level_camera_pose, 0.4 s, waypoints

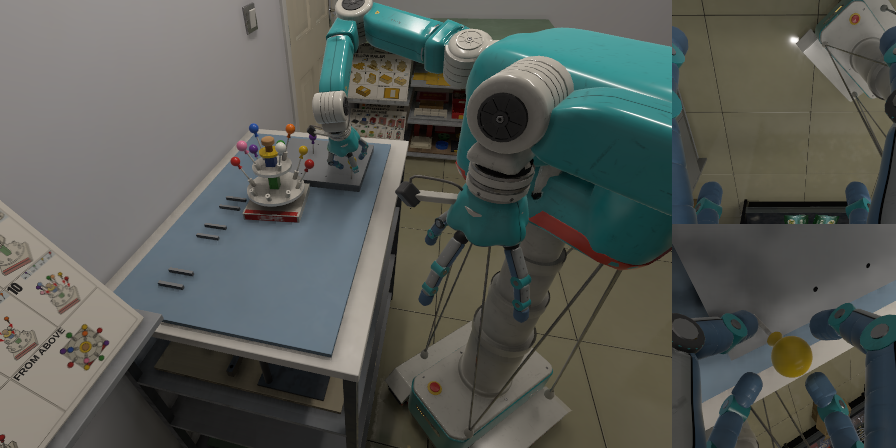R 20 528 896, 21 89 40, 92 -32 23, 45, tips 0 -29 123, 29 0 123, 0 29 123, -29 0 123. L 155 349 316, 0 100 0, -51 0 86, 126, tips 0 73 123, 73 0 123, 0 -73 123, -73 0 123. Base. Camera 1473, -3 64 76, 100 4 0
R505632474521589540592468523045t500500500i500500500m500500500r500500500 L539587329500600500449500586126t500500500i500500500m500500500r500500500 B500500500

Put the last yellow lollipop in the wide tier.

R505632474521589540592468523024t500509500i492500500m500490499r509500499
